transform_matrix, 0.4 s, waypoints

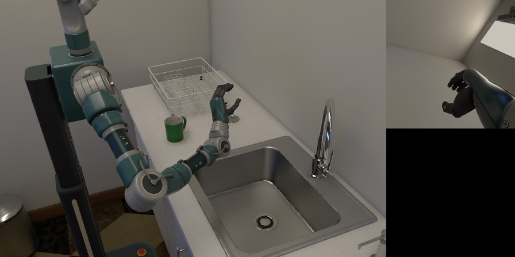R 537 -133 1197, 90 40 19, -41 60 68, 38, tips 15 20 124, 21 73 125, 4 74 125, -12 74 122, -28 76 109. Camera 34 -1209 1818, 26 80 -54, 94 -34 -6
matrix: -0.159 -0.414 0.896 0.537 0.690 0.603 0.401 -0.133 -0.706 0.682 0.189 1.197; gripper: 0.038; thumb: 0.015 0.020 0.124; index: 0.021 0.073 0.125; middle: 0.004 0.074 0.125; ring: -0.012 0.074 0.122; little: -0.028 0.076 0.109

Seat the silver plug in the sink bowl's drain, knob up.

matrix: -0.382 -0.146 0.913 0.568 0.476 0.815 0.330 -0.010 -0.792 0.560 -0.242 1.115; thumb: 0.015 0.021 0.124; middle: 0.004 0.073 0.124
